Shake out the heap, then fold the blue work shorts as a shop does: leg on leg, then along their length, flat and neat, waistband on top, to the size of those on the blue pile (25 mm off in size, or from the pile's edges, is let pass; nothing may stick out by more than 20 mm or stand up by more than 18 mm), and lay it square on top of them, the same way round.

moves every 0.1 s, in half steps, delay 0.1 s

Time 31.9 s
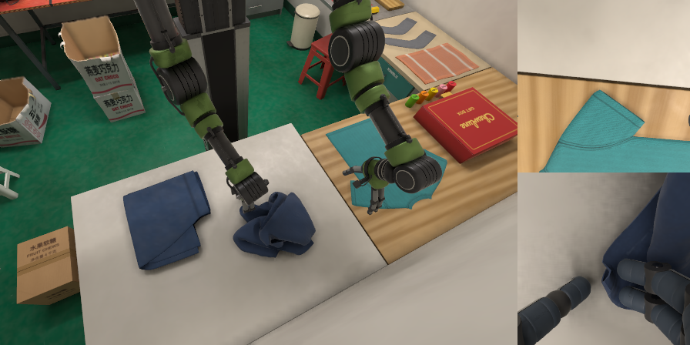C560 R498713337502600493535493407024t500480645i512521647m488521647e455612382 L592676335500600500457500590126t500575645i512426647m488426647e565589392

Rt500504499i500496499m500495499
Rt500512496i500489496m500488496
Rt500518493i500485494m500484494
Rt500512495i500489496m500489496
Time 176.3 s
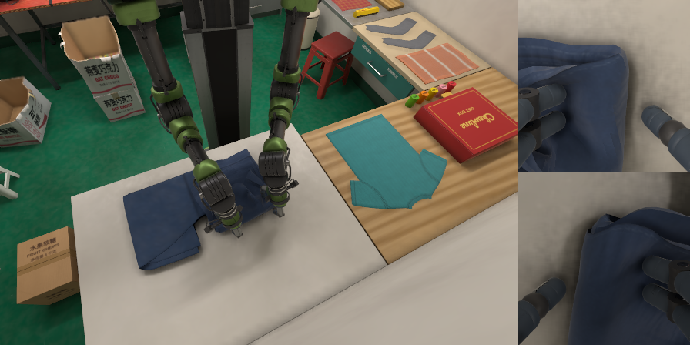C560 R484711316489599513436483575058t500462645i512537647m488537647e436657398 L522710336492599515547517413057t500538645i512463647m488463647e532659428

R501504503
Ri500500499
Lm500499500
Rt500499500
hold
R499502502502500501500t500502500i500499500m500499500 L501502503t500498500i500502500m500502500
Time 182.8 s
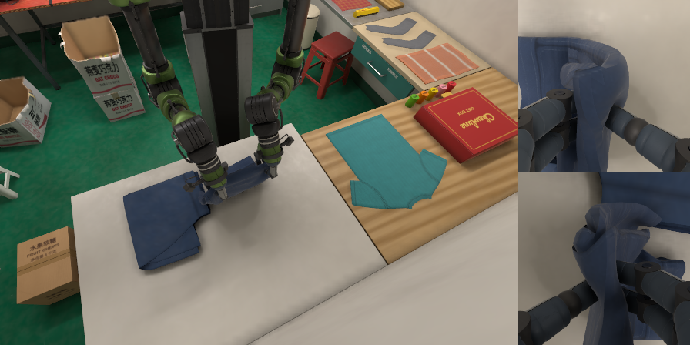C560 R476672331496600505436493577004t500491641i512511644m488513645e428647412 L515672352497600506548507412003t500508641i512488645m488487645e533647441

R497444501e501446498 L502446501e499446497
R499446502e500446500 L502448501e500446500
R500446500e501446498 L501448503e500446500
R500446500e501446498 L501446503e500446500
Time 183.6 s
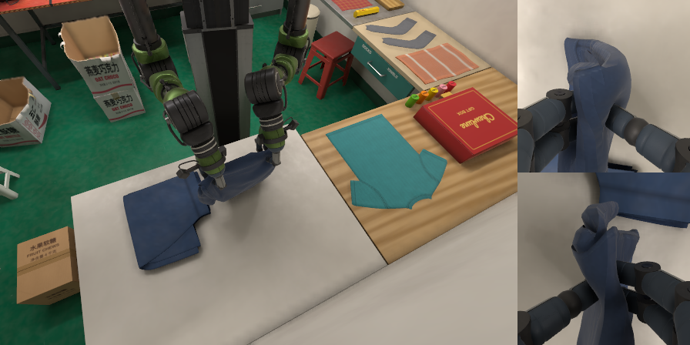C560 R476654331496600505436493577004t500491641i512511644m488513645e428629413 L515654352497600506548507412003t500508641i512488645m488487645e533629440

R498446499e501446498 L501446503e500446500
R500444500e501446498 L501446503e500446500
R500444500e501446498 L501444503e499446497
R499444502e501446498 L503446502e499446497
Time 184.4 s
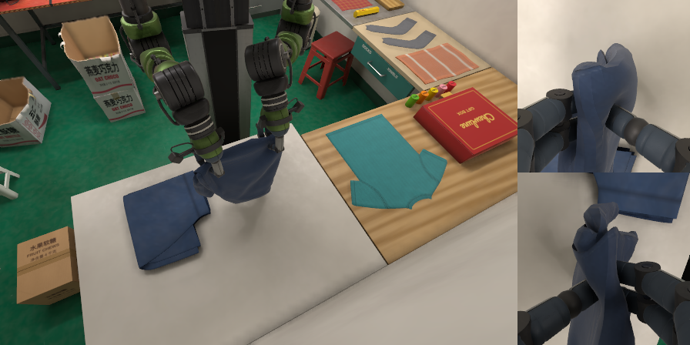C560 R476638331496600505436493577004t500491641i512511644m488513645e428611413 L515638352497600506548507412003t500508641i512488645m488487645e534611441

hold
R498498499
hold
hold
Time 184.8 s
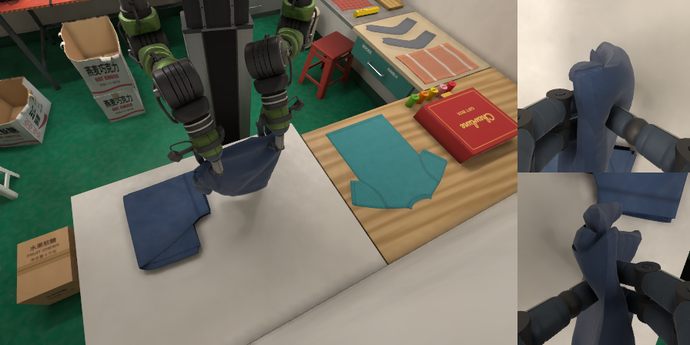C560 R475638331496600505436493577004t500491641i512511644m488513645e428610413 L515638352497600506548507412003t500508641i512488645m488487645e534610441

hold
hold
hold
hold
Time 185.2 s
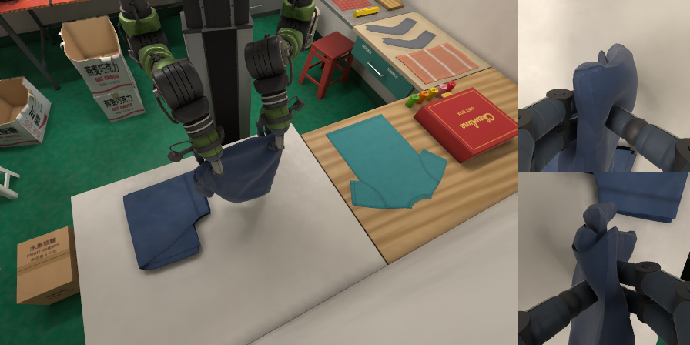C560 R475638331496600505436493577004t500491641i512511644m488513645e428610413 L515638352497600506548507412003t500508641i512488645m488487645e534610441

hold
hold
hold
hold
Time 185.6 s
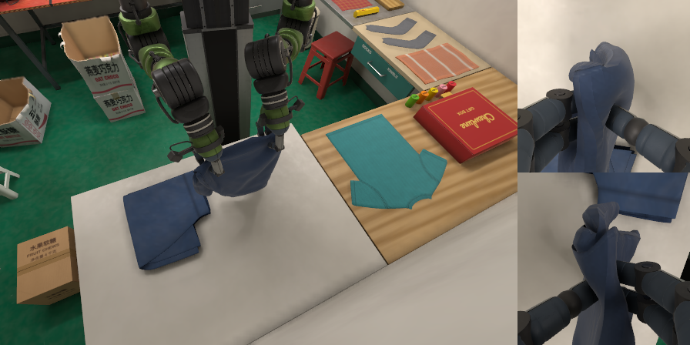C560 R475638331496600505436493577004t500491641i512511644m488513645e428610413 L515638352497600506548507412003t500508641i512488645m488487645e534610441

hold
hold
hold
hold
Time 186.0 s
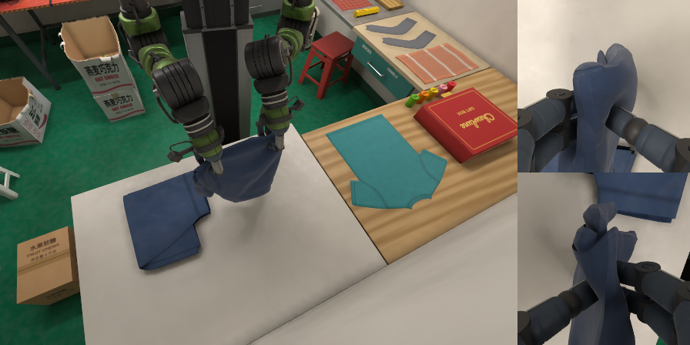C560 R475638331496600505436493577004t500491641i512511644m488513645e428610413 L515638352497600506548507412003t500508641i512488645m488487645e534610441

hold
hold
B500499501
B500497508
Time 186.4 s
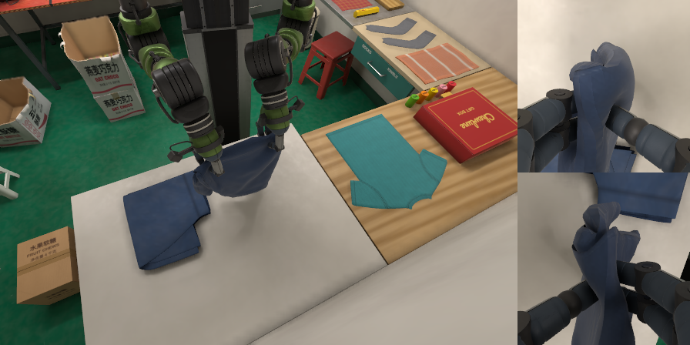C560 R476638331496600505436493577004t500491641i512511644m488513645e428610413 L515638352497600506548507412003t500508641i512488645m488487645e534610441

B499492520
B499486535
B498480548
B498476559
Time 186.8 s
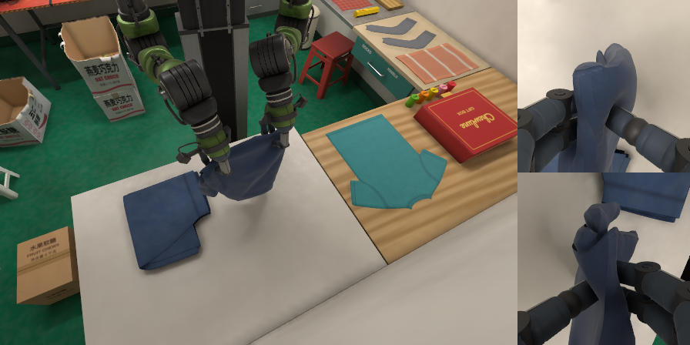C560 R482638331495600505430493571004t500491641i512511644m488513645e426610408 L519638355496600506555507417003t500508641i512488645m488487645e529610446

B498472567
B499470573
R498500499 B499468577
B498468579
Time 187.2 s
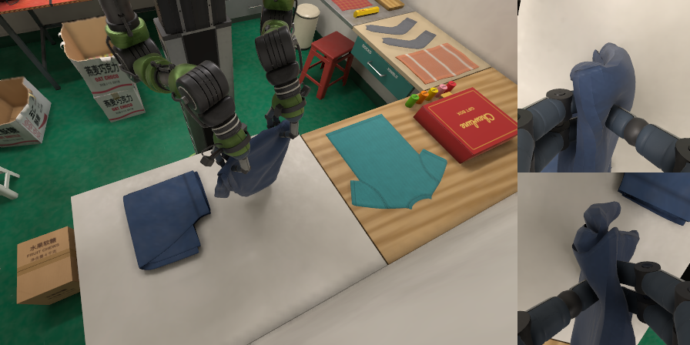C560 R493638332494600504417493555004t500491641i512511644m488513645e423610396 L525637363495600505571507430003t500508641i512488645m488487645e516610454

B498469577
B499471572
B499474565
B498477555
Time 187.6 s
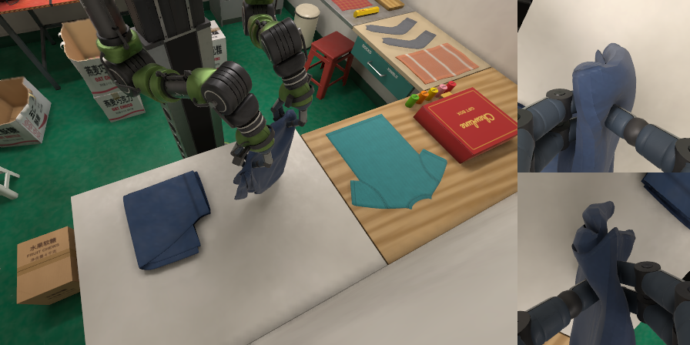C560 R505638335494600503407493536004t500491641i512511644m488513645e423610384 L529638373494600504584507447003t500507641i512488645m488487645e502610460

B498482544
B499487531
Rm500479490 B500493517
hold
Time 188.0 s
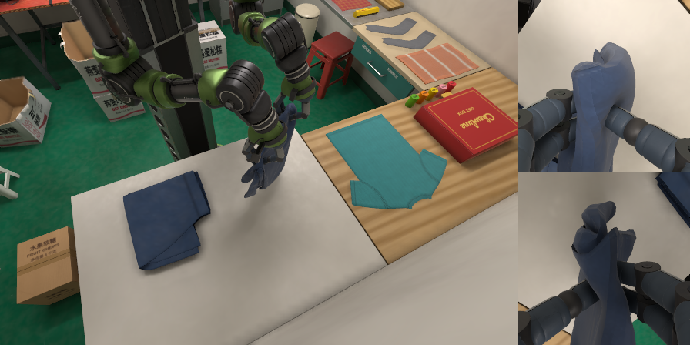C560 R510638338494600502404493527004t500491641i512511644m488513645e424610378 L530638377494600503589507455003t500507641i512488645m488487645e495610461

hold
hold
hold
hold
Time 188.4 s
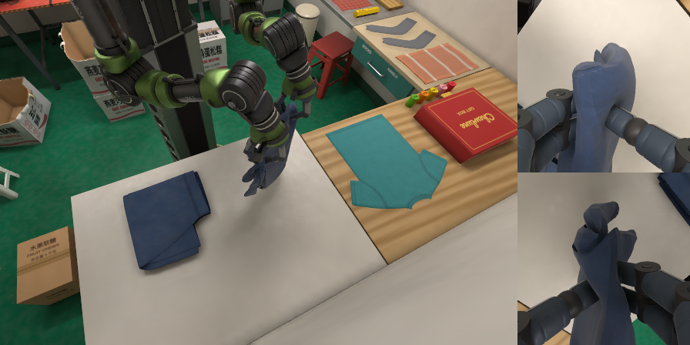C560 R510638338493600502404493527004t500491641i512511644m488513645e424610378 L531638378494600503589507455003t500507641i512488645m488487645e495610461

hold
hold
hold
hold
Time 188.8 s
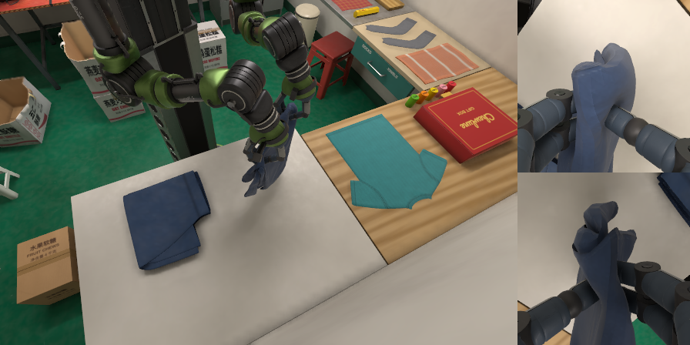C560 R510638338494600502404493527004t500491641i512511644m488513645e424610378 L531638377494600503589507455003t500507641i512488645m488487645e495610461

R499498502 L499498502
hold
hold
L499500502
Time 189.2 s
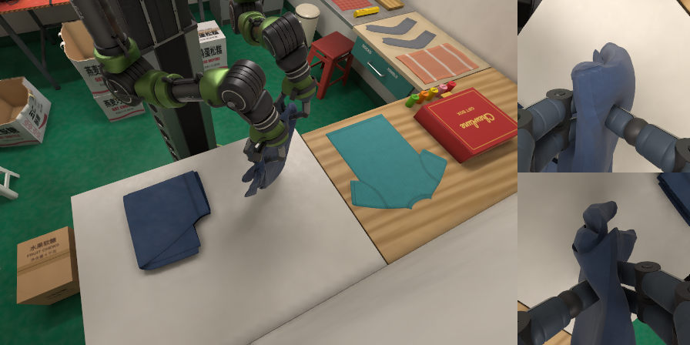C560 R510638338493600502404493527004t500491641i512511644m488513645e424610378 L531637378494600503589507455003t500507641i512488645m488487645e495610461

hold
hold
Li500520490
hold
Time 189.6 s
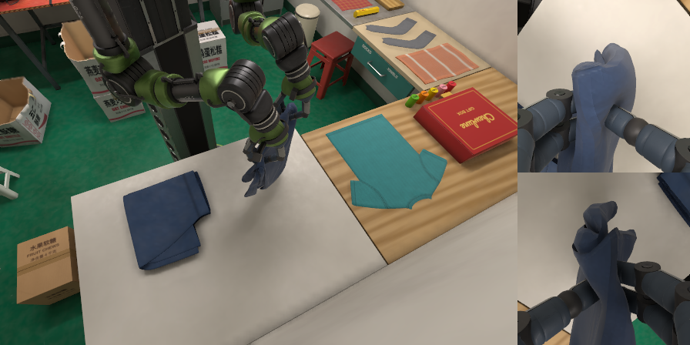C560 R510638338493600502404493527004t500491641i512511644m488513645e424610378 L530638377494600503589507455003t500507641i512488645m488487645e495610462

hold
hold
hold
hold
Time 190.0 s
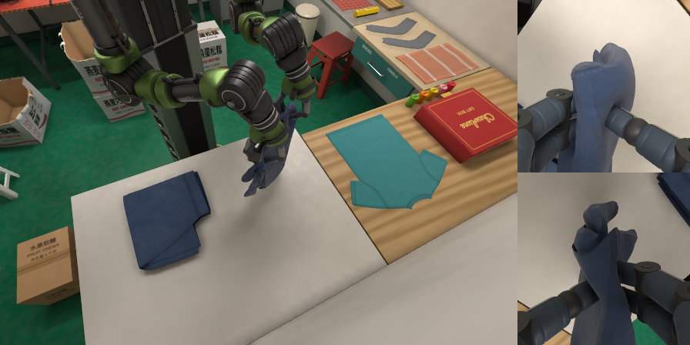C560 R510638338493600502404493527004t500491641i512511644m488513645e424610378 L530638378494600503589507455003t500507641i512488645m488487645e495610462

hold
hold
hold
hold
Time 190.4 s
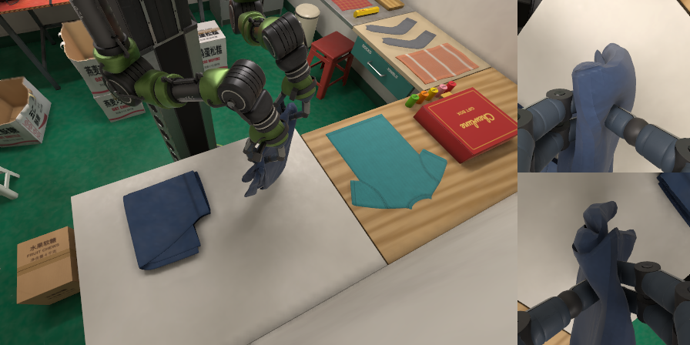C560 R510638338493600502404493527004t500491641i512511644m488513645e424610378 L531638378494600503589507455003t500507641i512488645m488487645e495610462

hold
hold
hold
hold
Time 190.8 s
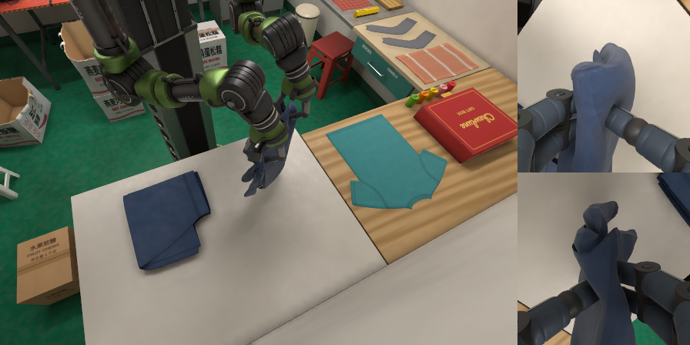C560 R510638338493600502404493527004t500491641i512511644m488513645e424610378 L530638378494600503589507455003t500507641i512488645m488487645e495610462

hold
hold
hold
R509500505500498500500 L505498508500498500500
R518500509500494500500 L511498513500494500500
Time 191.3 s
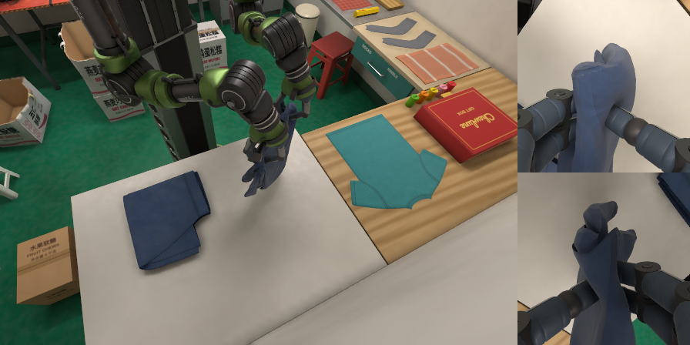C560 R510638338493600502404493527004t500491641i512511644m488513645e424610378 L531638378494600503589507455003t500507641i512488645m488487645e495610462

R534498514500488500500 L519500523500488500500
R545498518501484498500 L525500529499484497500
R556498523499480497500 L530500535499480497500
R562498526499478497500 L533498539499478497500
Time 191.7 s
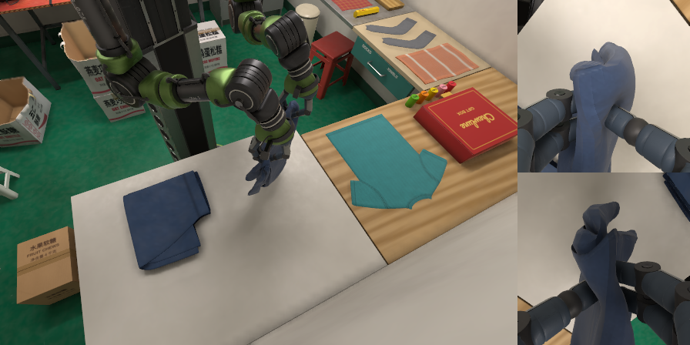C560 R515638340493600502402493521004t500491641i512511644m488513645e429610376 L534638381494600502592506461003t500507641i512488645m488487645e494610464

R567498529499476497500 L535498542501478498500
R567498529501476498500 L535498542501478498500
R569498528501476498500 L534498540501478498500
R569498528501476498500 L534500540501476498500
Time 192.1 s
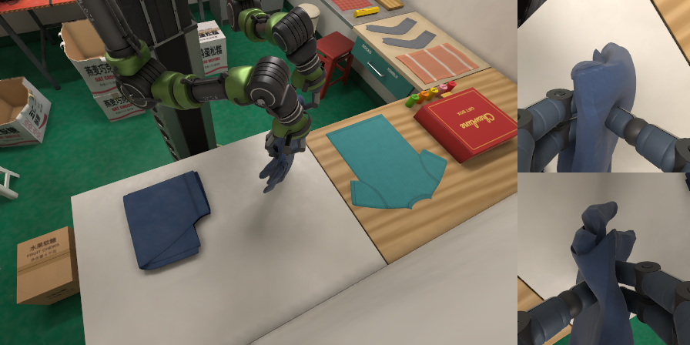C560 R526638345494600501400494508004t500491641i512511644m488513645e436609374 L540638387495600502596505473003t500507641i512488645m488487645e493610466

R569498528499478497500 L534500540501476498500
R570498531500476496500 L534500540499476497500
R570498531500476496500 L533498539499476497500
R569498533502476497500 L533498539499476497500
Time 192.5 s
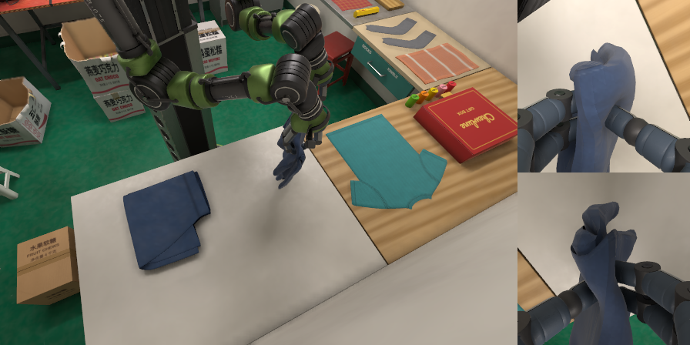C560 R538638350495600500400495495004t500491641i512511644m488513645e445607372 L546638394495600501599505486003t500507641i512488645m488487645e492610467

R569496533501476498500 L533498539501478498500
R569496533501476498500 L534498537501478498500
R571496534499476497500 L532498536501478498500
R569498533500478496500 L533498534501476498500
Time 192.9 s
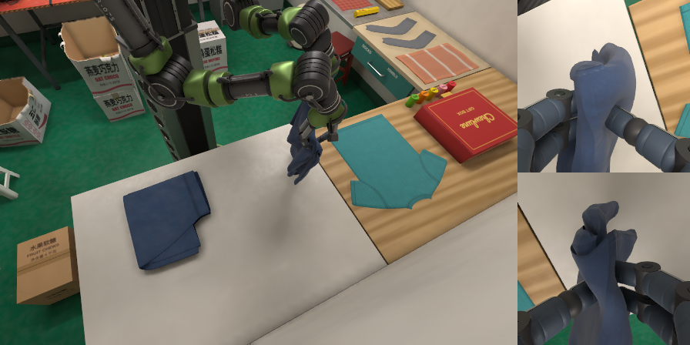C560 R549638355496600500402496481004t500491641i512511644m488513645e455604372 L552638400496600500600504499003t500507641i512488645m488487645e491610468

R571498534500476496500 L533498534501476498500
R568498534501476498500 L533498534500476496500
R570496535501476498500 L531498533500476496500
R570496535501476498500 L531498533499478497500
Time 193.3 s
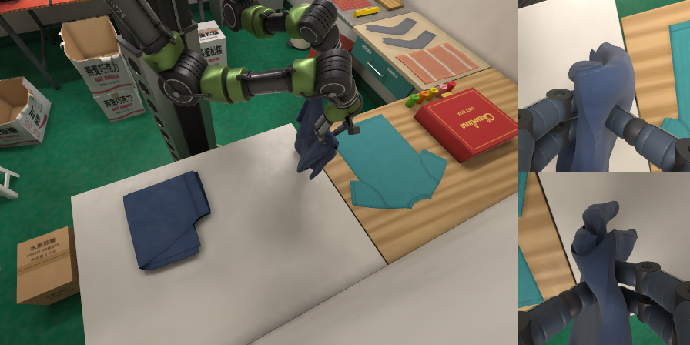C560 R561638361497600500405497468004t500491641i512511644m488513645e464600371 L558638405497600500599503513003t500507641i512488645m488487645e491610467

R570496535500476496500 L531498533501478498500
R569496537500476496500 L532498531501478498500
R569496537500478496500 L532498531501476498500
R569496537501478498500 L533498530501476498500
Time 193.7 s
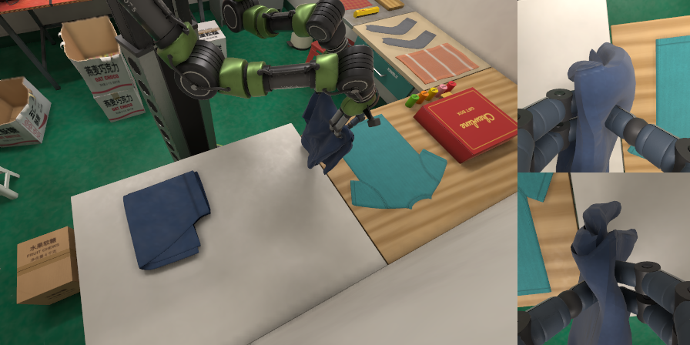C560 R573638367498600500410498456004t500491641i512511644m488513645e474594372 L563638411498600500597502526003t500507641i512488645m488487645e491610465

R569496537501476498500 L533498530501476498500
R566496538501476498500 L532498529499478497500
R563496536500478496500 L530498528499478497500
R556496534500480496500 L527498526501480498500
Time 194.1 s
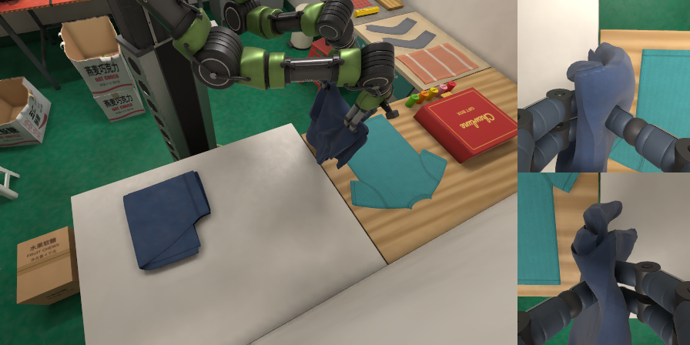C560 R584638374498600500417498445004t500491641i512511644m488513645e485585373 L569638416499600499592501538003t500507641i512488645m488487645e493610463

R546496528500484496500 L521498520501484498500
R534494521501486498500 L515498514501488498500
R520494512 L506498509501492498500
R509494505
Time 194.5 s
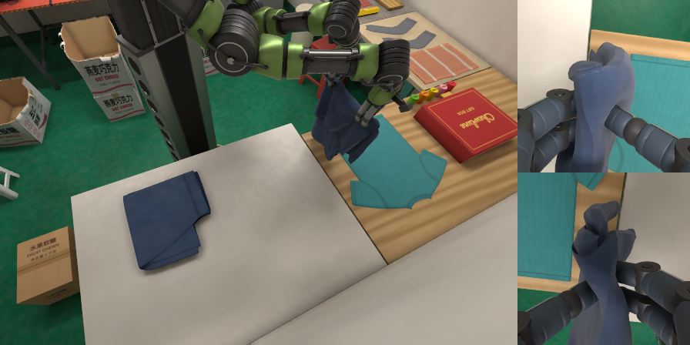C560 R592638378499600500422499437004t500491641i512511644m488513645e492578374 L574638419500600500589501547003t500507641i512488645m488487645e494610462

hold
hold
R498496499
hold
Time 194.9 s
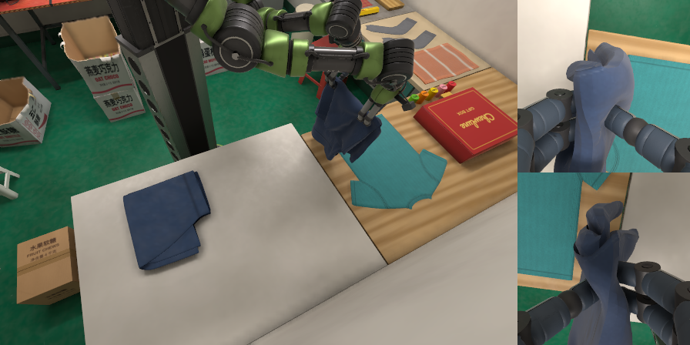C560 R593638379499600500423500436004t500491641i512511644m488513645e493577374 L574638419500600500588500548003t500507641i512488645m488487645e494610462

hold
hold
hold
hold
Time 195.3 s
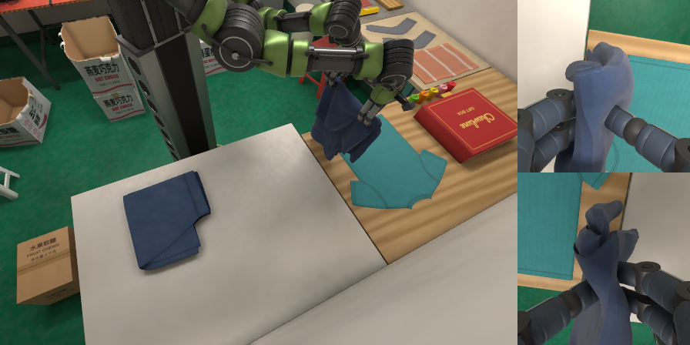C560 R593638379499600500423500436004t500491641i512511644m488513645e493577374 L574638419500600500588500548003t500507641i512488645m488487645e494610462

hold
hold
hold
hold
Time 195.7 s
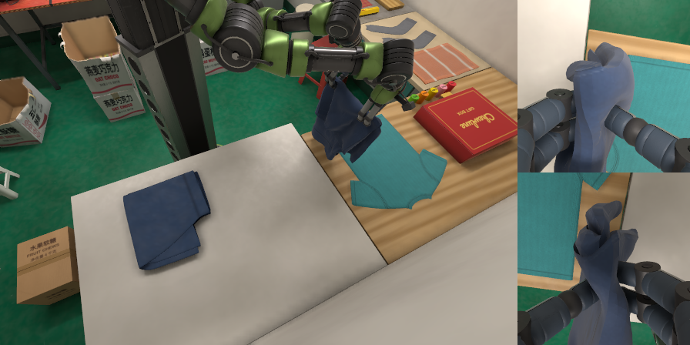C560 R593638379500600500423500436004t500491641i512511644m488513645e493577374 L574638419500600500588500548003t500507641i512488645m488487645e494610462

hold
hold
hold
hold
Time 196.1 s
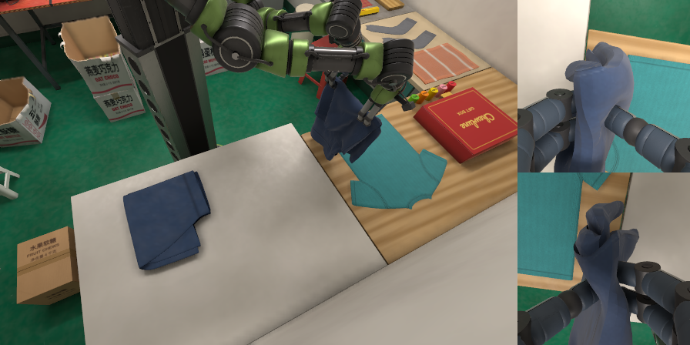C560 R593638379499600500423500436004t500491641i512511644m488513645e493577374 L574638419500600500588500548003t500507641i512488645m488487645e494610462

hold
hold
R493502496 L489504498
R485508493499500497500 L483512494501500498500
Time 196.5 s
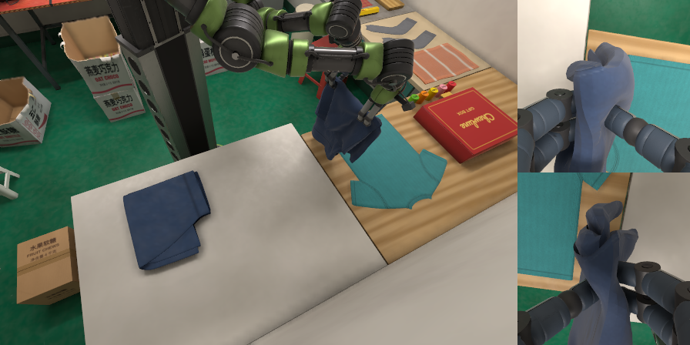C560 R593638379499600500423500436004t500491641i512511644m488513645e493577374 L574638419500600500588500548003t500507641i512488645m488487645e494610462

R475520487500500496500 L471522490502500497500
R465528484 L464530485
R458536481503500495500 L455538482500500496500
R454542479503500495500 L451542480501500494500
